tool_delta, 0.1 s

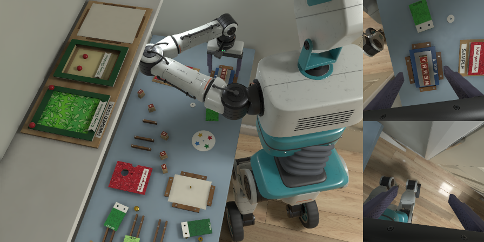R 532 1043 967, 0 100 0, 99 0 16, 128. L 102 1224 966, 0 100 0, -97 0 24, 100. Base. Camera 1313, -5 86 51, 100 6 0

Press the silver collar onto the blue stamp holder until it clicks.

R500500500 L518496459500501500500 B500500500
